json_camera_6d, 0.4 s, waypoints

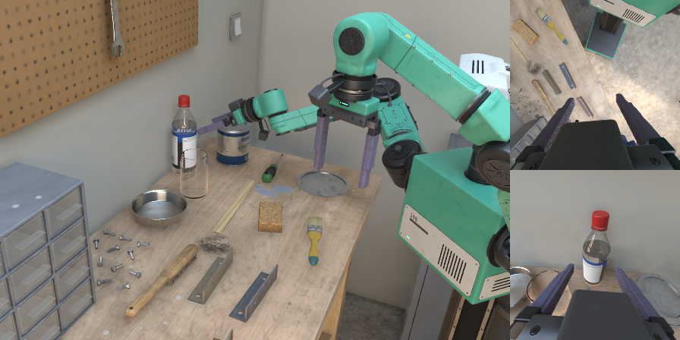R -135 -131 1561, -82 23 52, 40 -41 82, 80. L 147 2 903, -5 88 47, 74 35 -57, 80. Camera 799, 6 -88 -47
{"right": {"position": [-0.135, -0.131, 1.561], "rotation": [-0.403, -0.883, -0.241, 0.403, -0.408, 0.820], "gripper": 0.080}, "left": {"position": [0.147, 0.002, 0.903], "rotation": [0.669, -0.319, 0.671, 0.742, 0.350, -0.572], "gripper": 0.080}}

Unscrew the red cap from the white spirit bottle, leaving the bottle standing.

{"right": {"position": [-0.234, -0.109, 1.623], "rotation": [-0.404, -0.883, -0.241, 0.403, -0.408, 0.820], "gripper": 0.080}, "left": {"position": [0.146, 0.001, 0.903], "rotation": [0.669, -0.319, 0.671, 0.742, 0.350, -0.572], "gripper": 0.080}}
